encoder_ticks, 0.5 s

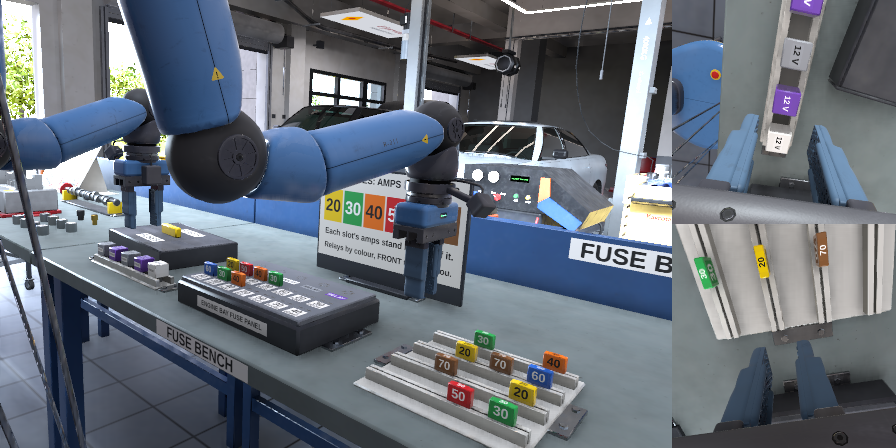R joints 9 9 94 0 -104 -101, 487 -283 967, 0 0 -100, -100 -4 0, 24. L joints 18 -8 117 0 -109 -106, 365 305 984, 0 0 -100, 100 3 0, 44. Torso joints 840. Base. Camera -115 -656 1176, 73 66 -18, 68 -73 5
2155,2154,3122,2050,868,894,24,2247,1955,3380,2048,811,846,44,840,0,0,2048

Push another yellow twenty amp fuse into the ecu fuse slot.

2258,2203,2979,2045,963,791,24,2248,1955,3380,2048,812,845,44,840,0,0,2048
